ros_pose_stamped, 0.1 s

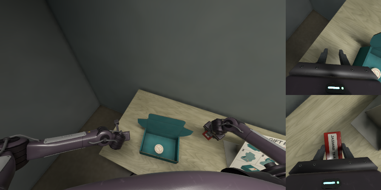R 364 -515 92, 16 -31 -94, -90 -44 0, 54. L 413 96 124, 46 1 -89, 2 -100 0, 38. Base. Camera 131 -11 862, 64 -7 -77, -11 -99 0
right_pose: {position: {x: 0.3640, y: -0.5149, z: 0.0920}, orientation: {x: 0.836, y: -0.520, z: 0.149, w: 0.091}}
right_gripper: {position: 0.0540}
left_pose: {position: {x: 0.4131, y: 0.0962, z: 0.1239}, orientation: {x: -0.971, y: -0.011, z: -0.239, w: 0.002}}
left_gripper: {position: 0.0378}
base: {forward: 0.0000, left: 0.0000, turn_left: 0.000}

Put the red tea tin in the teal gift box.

right_pose: {position: {x: 0.3309, y: -0.4743, z: 0.1015}, orientation: {x: 0.838, y: -0.518, z: 0.147, w: 0.092}}
right_gripper: {position: 0.0520}
left_pose: {position: {x: 0.4136, y: 0.0965, z: 0.1239}, orientation: {x: -0.971, y: -0.011, z: -0.239, w: 0.002}}
base: {forward: 0.0001, left: 0.0001, turn_left: 0.000}
